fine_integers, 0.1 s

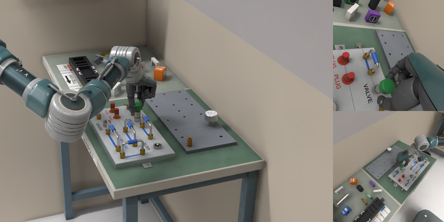R 540 -110 62, -1 -2 -100, 74 67 -2, 22, tips 15 21 124, 15 73 126, 7 43 71, -10 40 62, -22 40 55. Base. Camera 8 -1581 840, 35 82 -45, 92 -38 2
53974,-11018,6189,-12749,-28669,312,2213,1507,2071,12446,1475,7256,12554,660,4311,7146,-996,4032,6187,-2185,3973,5520,0,0,0

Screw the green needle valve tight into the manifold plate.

54066,-11036,6273,-6721,-30672,180,2182,1544,1997,12447,1476,7305,12552,657,4378,7325,-995,4030,6341,-2052,3804,5780,3,4,3
